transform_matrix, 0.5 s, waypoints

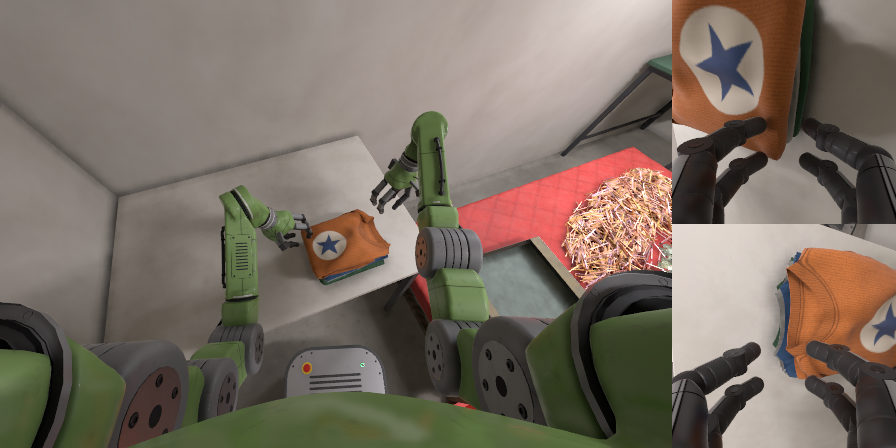R 556 -182 150, -14 27 -95, -43 85 31, 40, tips 18 -28 147, 18 28 147, -18 28 147, -18 -28 147. L 490 91 92, 16 -44 -89, -32 83 -47, 31, tips 19 24 147, 18 -24 147, -18 -23 147, -18 23 147. Base. Head -3 58. Camera 103 -4 772, 53 -3 -85, -5 -100 0
right matrix: -0.890 -0.434 -0.143 0.556 -0.457 0.846 0.274 -0.182 0.002 0.309 -0.951 0.150; gripper: 0.040; thumb: 0.018 -0.028 0.147; index: 0.018 0.028 0.147; middle: -0.018 0.028 0.147; ring: -0.018 -0.028 0.147
left matrix: -0.934 -0.317 0.163 0.490 -0.357 0.826 -0.436 0.091 0.004 -0.465 -0.885 0.092; gripper: 0.031; thumb: 0.019 0.024 0.147; index: 0.018 -0.024 0.147; middle: -0.018 -0.023 0.147; ring: -0.018 0.023 0.147
base: 0.000 0.000 0.000
head: -0.051 1.011

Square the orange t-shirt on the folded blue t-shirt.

right matrix: -0.889 -0.435 -0.145 0.556 -0.458 0.845 0.275 -0.183 0.003 0.311 -0.950 0.150; thumb: 0.018 -0.027 0.147; index: 0.018 0.027 0.147; middle: -0.018 0.027 0.147; ring: -0.018 -0.027 0.147
left matrix: -0.934 -0.330 0.136 0.483 -0.357 0.859 -0.368 0.110 0.004 -0.392 -0.920 0.116; gripper: 0.040; thumb: 0.019 0.029 0.147; index: 0.018 -0.029 0.147; middle: -0.018 -0.029 0.147; ring: -0.018 0.029 0.147
